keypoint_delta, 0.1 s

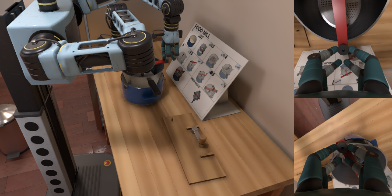R -108 497 865, 0 100 0, 18 -1 98, 22, tips 19 -20 131, 19 18 131, -19 11 129, -19 -10 129. L 101 498 938, 0 100 1, -20 -1 98, 22, tips 19 20 131, 19 -18 131, -19 -10 128, -19 9 129. Base. Camera 680, 0 61 79, 100 0 0

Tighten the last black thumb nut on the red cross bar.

R500500500502500515497500484t500514495i500481492m500487494r500512494 L499500495512499484489499514t500486495i500519492m500511495r500489494 B500500500
